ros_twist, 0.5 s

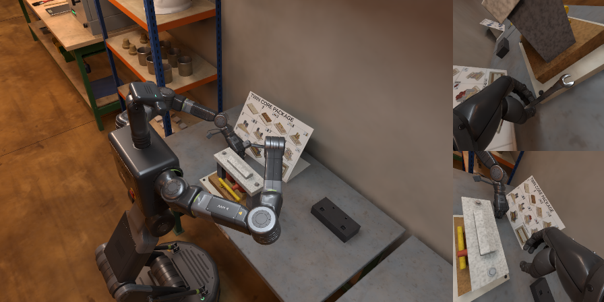R 431 -219 1134, 0 1 -100, 71 71 1, 24, tips 15 27 125, 24 66 125, 6 66 125, -10 40 66, -21 39 59. L 485 80 879, 9 -4 -99, -10 99 -5, 9, tips 15 -34 124, 24 -58 125, 7 -58 125, -10 -40 61, -21 -39 55. Base. Camera -289 -977 2185, 40 60 -69, 83 -56 0

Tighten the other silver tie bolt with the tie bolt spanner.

right_twist: {linear: {x: 0.000, y: 0.000, z: 0.000}, angular: {x: 0.00, y: 0.00, z: 0.00}}
right_gripper: {position: 0.023}
right_thumb: {thumb_x: 0.000, thumb_y: 0.000, thumb_z: 0.000}
right_index: {index_x: 0.000, index_y: 0.000, index_z: 0.000}
right_middle: {middle_x: 0.000, middle_y: 0.000, middle_z: 0.000}
right_ring: {ring_x: 0.000, ring_y: 0.000, ring_z: 0.000}
right_little: {little_x: 0.000, little_y: 0.000, little_z: 0.000}
left_twist: {linear: {x: 0.000, y: -0.001, z: 0.012}, angular: {x: 0.00, y: 0.00, z: 0.00}}
left_gripper: {position: 0.000}
left_thumb: {thumb_x: 0.000, thumb_y: -0.015, thumb_z: -0.006}
left_index: {index_x: -0.002, index_y: 0.007, index_z: -0.002}
left_middle: {middle_x: -0.001, middle_y: 0.008, middle_z: -0.004}
left_ring: {ring_x: 0.000, ring_y: -0.002, ring_z: -0.006}
left_little: {little_x: -0.001, little_y: -0.003, little_z: -0.005}
cmd_vel: {linear: {x: 0.000, y: 0.000}, angular: {z: 0.000}}
